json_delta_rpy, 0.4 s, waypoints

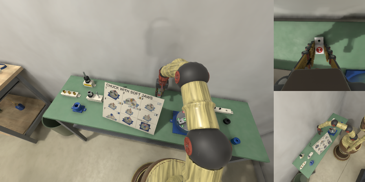R 689 147 31, 0 1 -100, 7 -100 -1, 29. Base. Camera 53 209 921, 57 12 -81, 21 -98 0

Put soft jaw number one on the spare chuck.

{"arm": {"position": {"x": -14.9, "y": -19.6, "z": 72.1}, "rotation": {"roll": 0.0, "pitch": -0.1, "yaw": -0.5}, "grip": 0.13}}
